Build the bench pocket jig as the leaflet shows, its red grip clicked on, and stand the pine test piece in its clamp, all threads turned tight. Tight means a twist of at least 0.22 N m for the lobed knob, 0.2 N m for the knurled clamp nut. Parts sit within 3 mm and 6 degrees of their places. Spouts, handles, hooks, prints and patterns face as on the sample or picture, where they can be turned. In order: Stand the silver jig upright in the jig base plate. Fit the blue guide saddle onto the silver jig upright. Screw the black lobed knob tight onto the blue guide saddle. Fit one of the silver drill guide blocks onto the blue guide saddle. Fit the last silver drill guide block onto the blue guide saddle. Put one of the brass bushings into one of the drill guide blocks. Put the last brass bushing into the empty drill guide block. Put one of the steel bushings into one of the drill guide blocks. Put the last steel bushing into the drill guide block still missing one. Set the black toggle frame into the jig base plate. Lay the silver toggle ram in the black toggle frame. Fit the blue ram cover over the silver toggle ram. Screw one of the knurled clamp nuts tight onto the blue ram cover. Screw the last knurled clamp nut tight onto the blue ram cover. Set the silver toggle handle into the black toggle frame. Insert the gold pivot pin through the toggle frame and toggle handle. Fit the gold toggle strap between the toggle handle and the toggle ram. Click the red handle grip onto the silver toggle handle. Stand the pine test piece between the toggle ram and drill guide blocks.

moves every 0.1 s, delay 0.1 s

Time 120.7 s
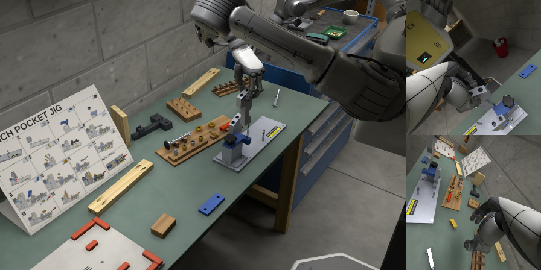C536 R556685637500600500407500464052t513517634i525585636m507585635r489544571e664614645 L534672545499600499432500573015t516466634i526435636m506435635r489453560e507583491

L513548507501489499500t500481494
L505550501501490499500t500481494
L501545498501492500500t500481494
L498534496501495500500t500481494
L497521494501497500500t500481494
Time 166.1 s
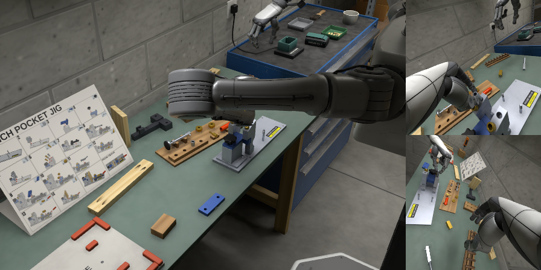C536 R558669640500600501407500463052t513517634i525585636m507585635r489544571e667607644 L525692555516594529548519414003t516463634i518438635m507452568r489453560e492613447

L501504500t504474489
Lt504474490
Lt504474490
Lt504474490
Lt504474490
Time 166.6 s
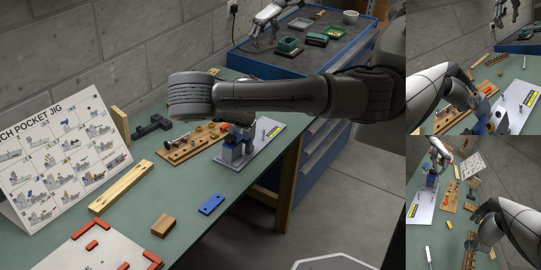C536 R558669640500600501407500463052t513517634i525585636m507585635r489544571e667607644 L525694556515594529548519414002t516463634i518438635m507452568r489453560e492615447

Lt504474489
L500501499t504474489
L501502499500500499500t504474489
L501503500t504474490
Lt504474490
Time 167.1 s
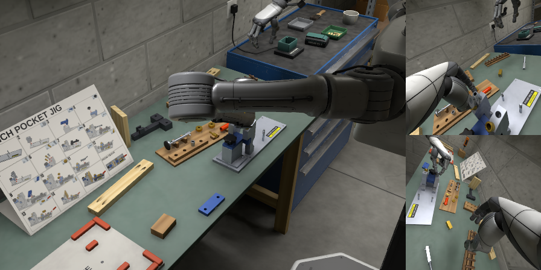C536 R558669640500600501407500463052t513517634i525585636m507585635r489544571e667607644 L525694556516594529548519414002t516463633i518437635m507452568r489453560e492615447

L501502499t504474490
Lt504474490
Lt504474489
hold
L501502499499500500500
L502504500
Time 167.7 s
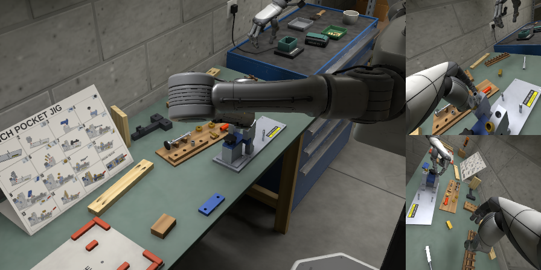C536 R558669640500600501407500463052t513517634i525585636m507585635r489544571e667607644 L525694556516594529548518414002t516463633i518438635m507452568r489453560e492616447

L502505500499499501500
L502506500498499502500
L502505501e500498511
L502504500
hold
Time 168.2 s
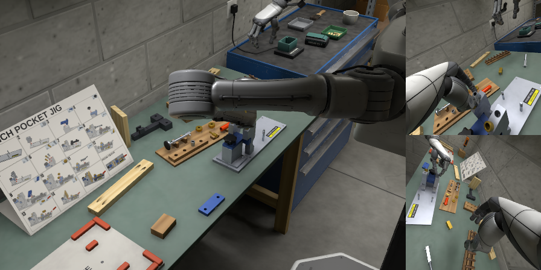C536 R558669640500600501407500463052t513517634i525585636m507585635r489544571e667607644 L526696556514595527548518414002t516463633i518437635m507452568r489453560e492615450

L501503499
hold
L501504499
L502506500
L503507500
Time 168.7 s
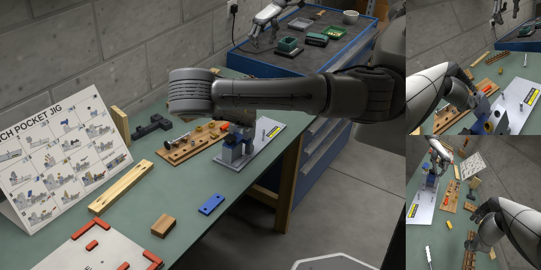C536 R558669640500600501407500463052t513517634i525585636m507585635r489544571e667607644 L526696556514595527548517414002t516463633i518437635m507452568r489453560e492615451

L503508500501500500500
L503508499
L503508499
L502508500500500501500
hold
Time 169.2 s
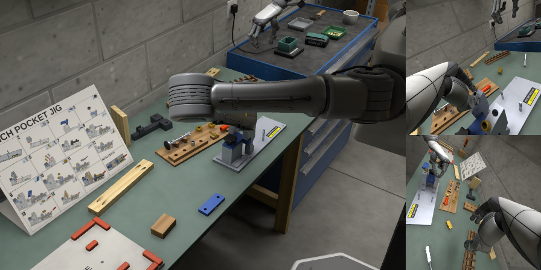C536 R558669640500600501407500463052t513517634i525585636m507585635r489544571e667607644 L526698557514595529548519414002t516463633i518437635m507452568r489453560e492618451

L502506499t502475490i504527487
L501502499t502475490
L501501499t502475490
L501500498t503475490
Lt503475490
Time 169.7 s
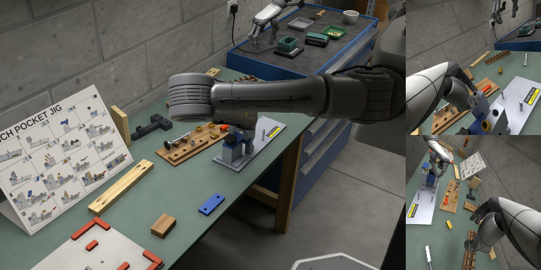C536 R558669640500600501407500463052t513517634i525585636m507585635r489544571e667607644 L526698557513595528548519414002t516463633i518437635m507452568r489453560e492618451

Lt503475490
Lt503474490
L501501499t503474490
L501501499500505499500t503474490i504527488
L501501499500512499500t503474490
L501501498500512500500t503474490
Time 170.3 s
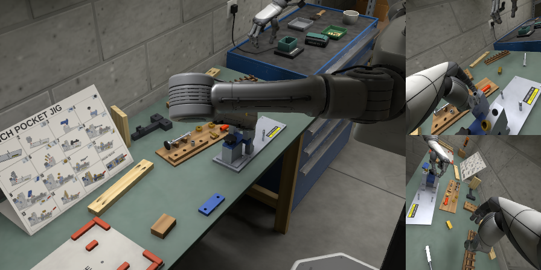C536 R558669640500600501407500463052t513517634i525585636m507585635r489544571e667607644 L527698556514595528546519413002t516463633i518437635m507452568r489453560e492618450

L501501498500507500500t503474490
Lt503474490
Lt502474489
Lt502474489
Lt502475490i505526488
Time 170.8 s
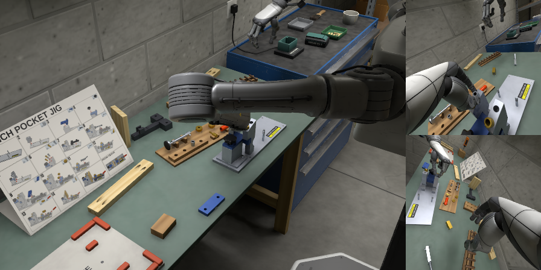C536 R558669640500600501407500463052t513517634i525585636m507585635r489544571e667607644 L527698556517595526536519409004t516464634i517436635m507452568r489453560e492617448

Lt501488496i502513495
Lt500501500i500501500
Li500499500
hold
Lt500501500i500500499
Lt500502500i500500499
Lt499506500i499495499m500500501r500501501
Lt498508501i499493500m500501505r500502505
Lt499505501m500501504r500501506
Lt500501501i500498501m499501507r500501506
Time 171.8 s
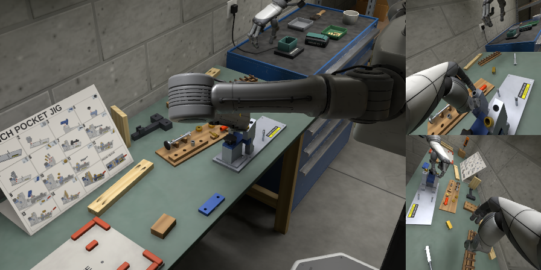C536 R558669640500600501407500463052t513517634i525585636m507585635r489544571e667607644 L527698556517595526536518409012t515469634i516430635m507452570r489454562e492617448

Lt500499500m499500505r500501505
Lm500499504r500502504
L500494498m500500502r500501503
L498487496m500500502e501484500
L493482496499500501500m500500502e501477498
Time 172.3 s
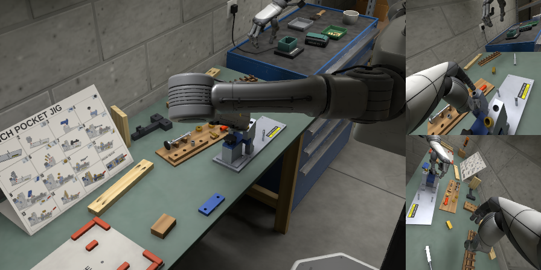C536 R558669640500600501407500463052t513517634i525585636m507585635r489544571e668607644 L527698556517595526536518409014t515470634i516427636m507453577r489457570e492616448

L486481497498499501500m500500502e502475498
L475486499496498502500m500500502e503473503
L462493500494498504500e504471508
L455505500492497504500e503478512
L454517500492497504500e501489516
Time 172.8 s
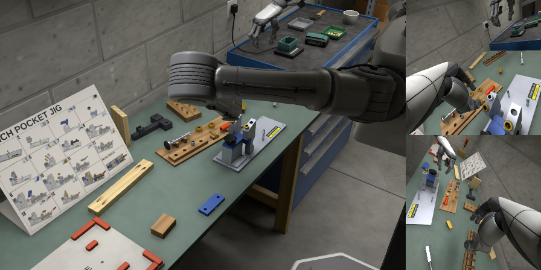C536 R558669640500600501407500463052t513517634i525585636m507585635r489544571e667607644 L516691555514597521537515408014t515470634i516428636m507453580r489457571e493603448

L458530500492497505500e499502522
L464539500492497506500e499511528
L471544499492496506500e498520527
L476545500492497506500e499523528
L482538500494497505500
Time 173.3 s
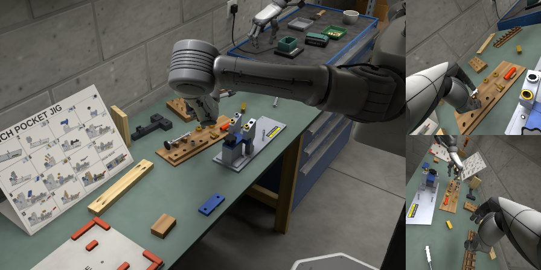C536 R558669640500600501407500463052t513517634i525585636m507585635r489544571e668607644 L495707555505600507542504409014t515470634i516428636m507453580r489457571e493604459

L488528499496498503500
L494514499498499502500
L498505498
hold
hold
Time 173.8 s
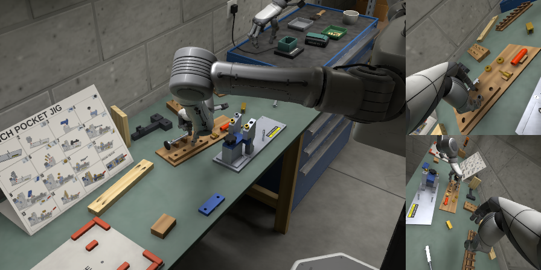C536 R558669640500600501407500463052t513517634i525585636m507585635r489544571e668607644 L488720555500600500544500410014t515470634i516428636m507453580r489457571e493611465

L500500499
L500506499
L501511500
L501514499
L501512499
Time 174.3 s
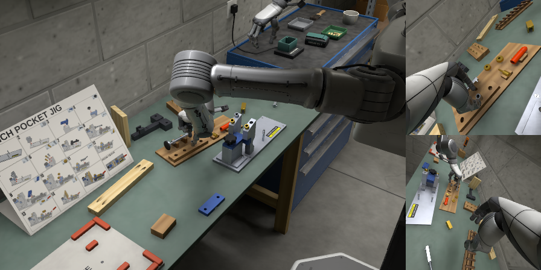C536 R558669640500600501407500463052t513517634i525585636m507585635r489544571e668607644 L488722555500600500544500410014t515470634i516428636m507453580r489457571e493614466

L501508498
hold
hold
hold
L500498498t500497500i500505500
Lt501495500i501507500
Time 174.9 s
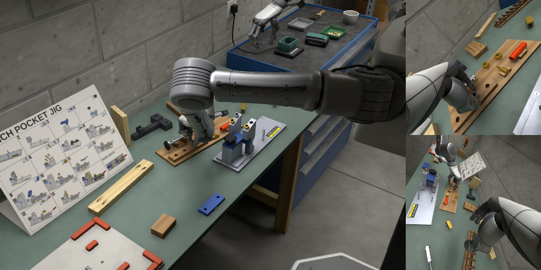C536 R558669640500600501407500463052t513517634i525585636m507585635r489544571e668607644 L489726555500600500544500410014t515470634i516428636m507453580r489457571e493618466

Li501507499
L500499499t501496500i501507499
Lt501496500i500506500
Lt500499500i499500500
Lt501489496i501510496m500500499r500500499
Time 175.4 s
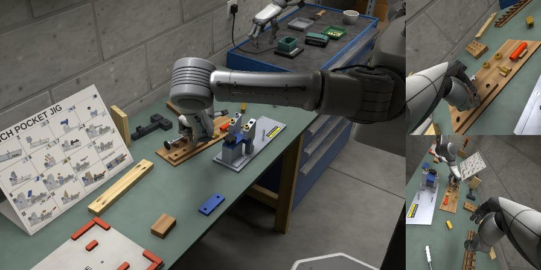C536 R558669640500600501407500463052t513517634i525585636m507585635r489544571e668607644 L488726555500600500544500410005t516465635i517436636m507453580r489457571e493617465

L500499498t502479492i504520491m500500496r500500497
L500493498t503473489i505526488
L500487499t502474489m500500497r500500497
L501484499t502474490i504526488m500500497r500500497
L501485499t502474490m500500497r500500497e502484506
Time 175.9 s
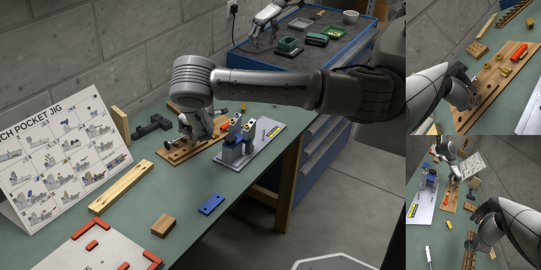C536 R558669640500600501407500463052t513517634i525585636m507585635r489544571e668607644 L488723555500600500544500410002t516463633i517437635m507453576r489457568e493615465

L501490499t502474490m500500497r500500497e501490504
Lt502474490m500500497r500499497e501495505
Lt502474490m500500497r500499497
L500500498t502474490m500500497r500499497
Lt502474490m500500497r500499498
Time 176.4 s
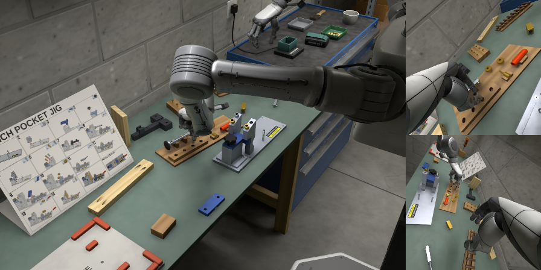C536 R558669640500600501407500463052t513517634i525585636m507585635r489544571e668607644 L488719555500600500544500410002t516463634i519437635m507453572r489456563e493611466

Lt502475490m500499498
Lt502475490m500499498r499498499
L500499498t503474490
Lt503474490
Lt503474490
Lt503475490
Lt503475490
L503494498t503474490
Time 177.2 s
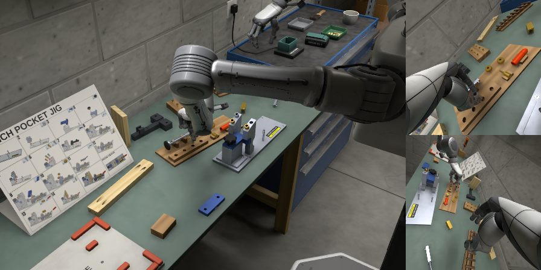C536 R558669640500600501407500463052t513517634i525585636m507585635r489544571e668607644 L488719555500600500544500410002t516463634i519437635m507452567r488453560e493610466

L508486497501500499500t503474490
L515474495503500498500t503474490
L522462493505500498500t503475490
L529455492506501497500t503475490
L533454492506501497500t503474490
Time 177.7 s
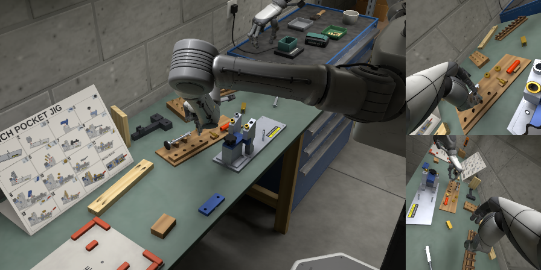C536 R558669640500600500407500463052t513517634i525585636m507585635r489544571e668607644 L495707554502600505544504410002t516463634i519437635m507452567r488453560e493604460

L537458491506501496500t503474490
L543464490506501496500t503474490e503484483
L548473488505501496500t503475490
L552481488506501496500t503475490
L551492488506501496500t503474490
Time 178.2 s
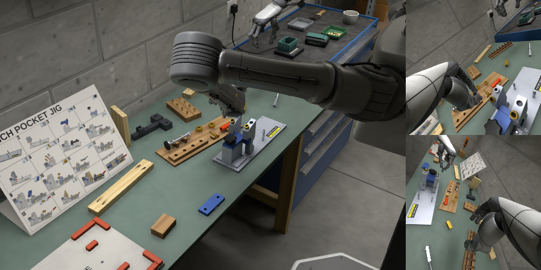C536 R558669640500600501407500463052t513517634i525585636m507585635r489544571e668607644 L517688549508598516543511410002t516463634i519437635m507452567r488453560e495595449

L545501489505501497500t504474490e496521500
L535508492503501497500t504474490e496521505
L524511496502501498500t504475490e496520506
L513510498t504475490e498515506
L506505499501500499500t504474490e499506504
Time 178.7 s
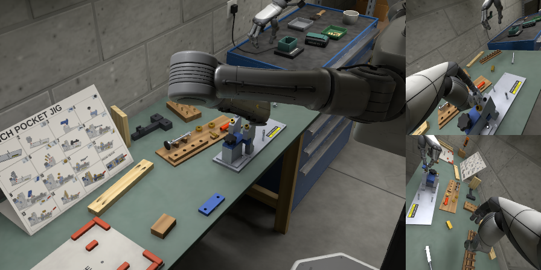C536 R558669640500600501407500463052t513517634i525585636m507585635r489544571e667607644 L536690546512597522543515411002t516463634i519437635m507452567r488453560e493605449

Lt504474490e500501502
Lt504474490
Lt504475490
L500501498
L501503499
L501504499
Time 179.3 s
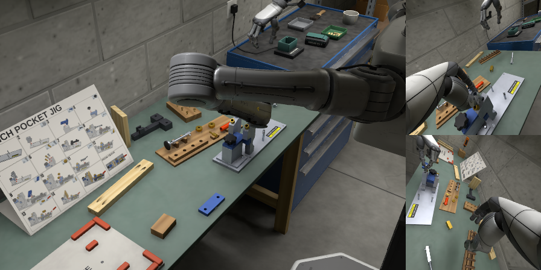C536 R558669640500600501407500463052t513517634i525585636m507585635r489544571e667607644 L537691546513596523543515411002t516463634i519437635m507452567r488453560e493607450

L501504499
L501504500
L501504500
L501503500
hold
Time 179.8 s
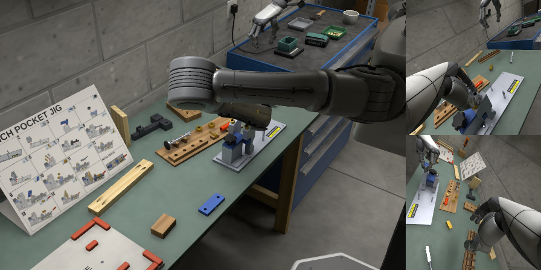C536 R558669640500600501407500463052t513517634i525585636m507585635r489544571e667607644 L537694547513596523543515411002t516463634i519437635m507452567r488453560e493609451

hold
L500499498
L500496498
L499493497
L499491497
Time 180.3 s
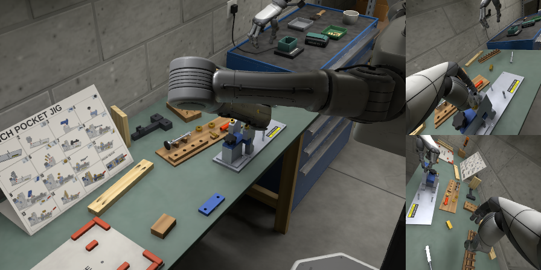C536 R558669640500600501407500463052t513517634i525585636m507585635r489544571e667607644 L537693546513596523543515411002t516463634i519437635m507452567r488453560e493609450

L500493497501500500500
L501496498
hold
hold
hold
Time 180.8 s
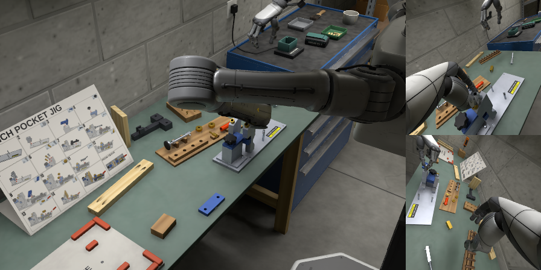C536 R558669640500600501407500463052t513517634i525585636m507585635r489544571e668607644 L537691546513596523543516411002t516463634i519437635m507452567r488453560e493608449

L501498500499501500500
L502499500498501501500
L502501500
L501503500
L501503500
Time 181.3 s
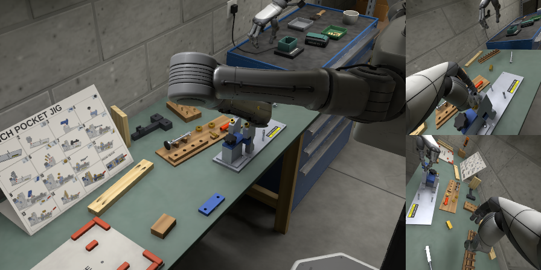C536 R558669640500600501407500463052t513517634i525585636m507585635r489544571e667607644 L537692547513597521542514410002t516463634i519437635m507452567r488453560e493607451

L501503499
L501503499
L501503499
L501501499
hold
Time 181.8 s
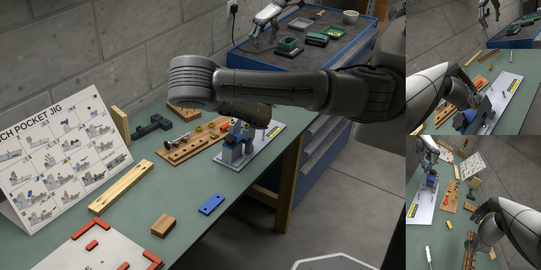C536 R558669640500600501407500463052t513517634i525585636m507585635r489544571e667607644 L537694547513597522542514410002t516463634i519437635m507452567r488453560e493609451

Lt506474489
hold
hold
L501501500
L501502501
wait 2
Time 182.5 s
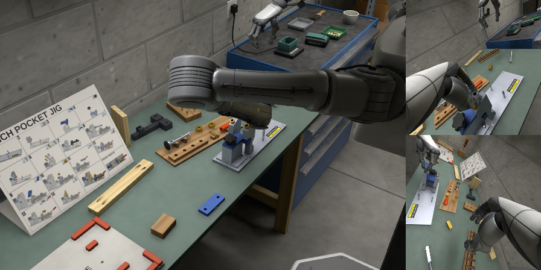C536 R558669640500600501407500463052t513517634i525585636m507585635r489544571e667607644 L537694547513597522542514410002t516462634i519437635m507452567r488453560e493609452

hold
L500499499501500498500t506475490
L500497498502499497500
L500497498
L501497499
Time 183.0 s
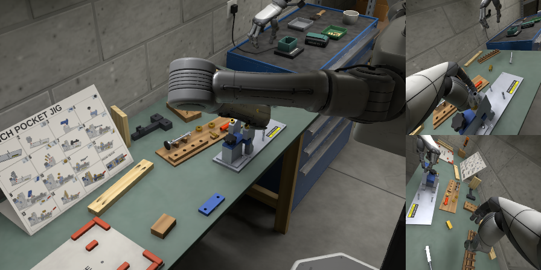C536 R558669640500600501407500463052t513517634i525585636m507585635r489544571e667607644 L537693547515596523543514411002t516462634i519437635m507452567r488453560e493610450

L501498499t506475490
L501499499t506475490
L501501499t506475490
L501502499t507475490
L501502499t507475490
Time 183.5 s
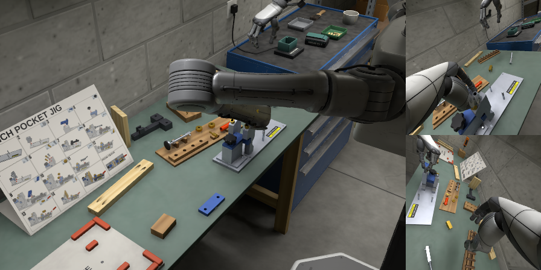C536 R558669640500600501407500463052t513517634i525585636m507585635r489544571e668607644 L538694547515596523543515411002t516462634i519437635m507452567r488453560e493610450

L501502499t507475490
Lt507475490
Lt507475490
Lt507475490
Lt507475490
L501503499t507475490
L501504500500500499500t507475490
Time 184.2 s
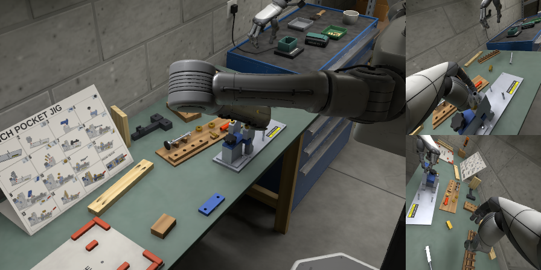C536 R558669640500600501407500463052t513517634i525585636m507585635r489544571e667607644 L538694547515596523543515411002t516462634i519437635m507452567r488453560e492611450

L501504500t507475490e500502503
L501505500500501498500t507475490e500503501
L501505500t507475490e500505500
L501505500500500499500t507475490e499505500
Lt507475490e499504501
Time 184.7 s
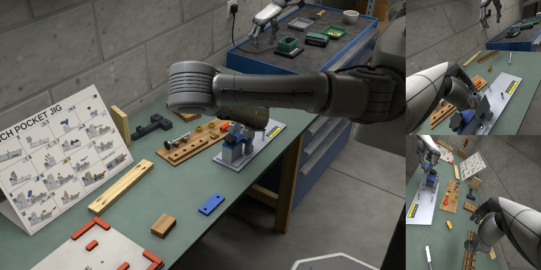C536 R558669640500600501407500463052t513517634i525585636m507585635r489544571e667607644 L538695547517596523542514411002t516462634i519437635m507452567r488453560e492611450

Lt507475490
Lt507475490
Lt507475490
L502505500t508475490
L502508501t508475490
L502509501t508475490
L502510501t508475490
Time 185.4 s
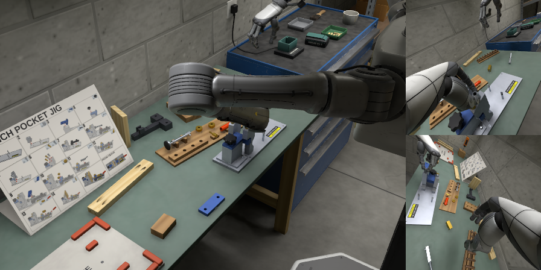C536 R558669640500600501407500463052t513517634i525585636m507585635r489544571e667607644 L538696548517596523543514411002t516462634i519437635m507452567r488453560e492612450

L503510501500500501500t508475490
L503509501t508475490
L502507500t502474490
Lt502475490
L501503500t502475490
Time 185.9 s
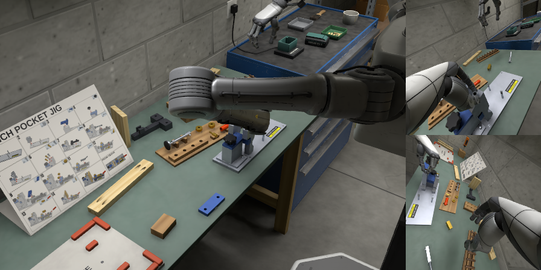C536 R558669640500600501407500463052t513517634i525585636m507585635r489544571e667607644 L538698548516596524543515411002t517462634i519437635m507452567r488453560e492615451

L501500499t502475490e500497502
L501499499t502475490
Lt502474490
Lt502474489
Lt502474489
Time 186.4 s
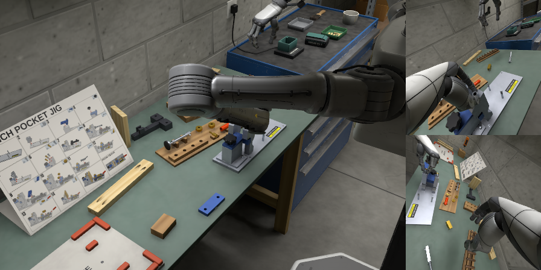C536 R558669640500600501407500463052t513517634i525585636m507585635r489544571e667607644 L538698548516596523543514411002t516463634i519437635m507452567r488453560e492614451

L501501499t502480493i502520492
Lt500493498i500507498
Lt500501500i501500500
Li501500500
Li500499500
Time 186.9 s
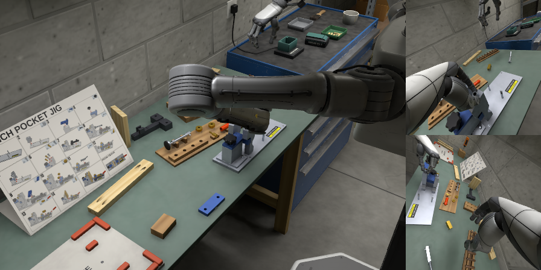C536 R558669640500600501407500463052t513517634i525585636m507585635r489544571e667607644 L538698548516596523543515411004t516464634i518436636m507452567r488453560e492614451

Lt500501500
Lt500502500i500498500
Lt499505500i499494500m500501503r500501503
Lt499505500m500501506r501503507
Lt499503500i498497500m500500508r501503507
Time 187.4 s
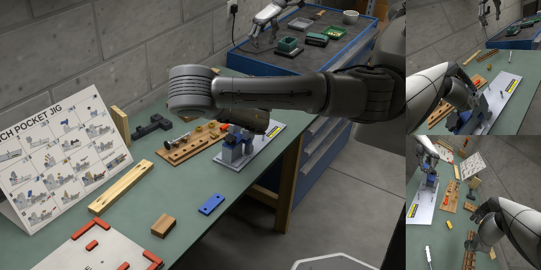C536 R558669640500600501407500463052t513517634i525585636m507585635r489544571e667607644 L538698548516596523543514411009t516467634i518432636m507452568r488453561e492614451

Li499499500m500500507r500502507
Lm500500502
L500498498m499500502r500500503
L500494497m499500502
L499488496
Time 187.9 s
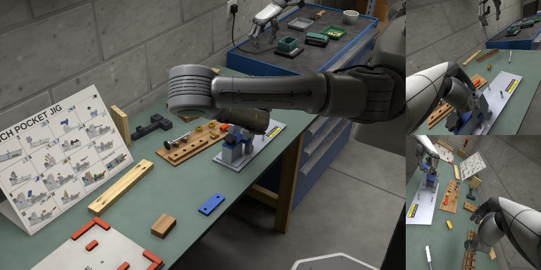C536 R558669640500600501407500463052t513517634i525585636m507585635r489544571e667607644 L538698548516596523543514411013t515470634i517429636m507453576r489457570e492614451

L499481497m500500502
L500477498m500500502
L500478498m500500502e504478500
L500484498
L501492499
